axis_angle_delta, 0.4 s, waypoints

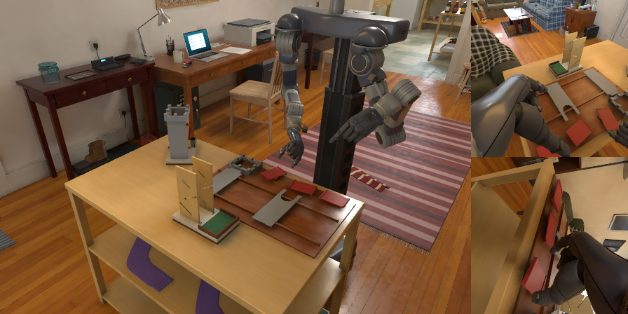R 320 68 67, 66 -6 -74, 8 100 0, 52, tips 15 1 125, 15 92 125, 6 43 74, -10 40 66, -21 39 59. L 341 336 301, 5 -57 -82, -100 -9 0, 71, tips 15 13 123, 15 -104 124, 7 -43 74, -10 -40 66, -21 -39 59. Base. Camera 1285 977 839, -52 -69 -50, -80 60 0

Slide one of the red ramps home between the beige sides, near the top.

right position: 1.4 0.0 -3.9; rotation: -0.02 -0.99 -0.17 0.6; thumb: 0.0 0.1 0.0; index: 0.1 0.1 0.0; middle: 0.0 0.0 0.0; ring: 0.0 0.0 -0.1; little: 0.0 0.0 0.0
left position: 0.0 0.0 0.0; gripper: 7.1; thumb: 0.0 0.0 0.0; index: 0.0 -0.2 -0.1; middle: 0.0 0.0 0.0; ring: 0.0 0.0 0.0; little: 0.0 0.0 -0.1
base: 0.0 0.0 0.0
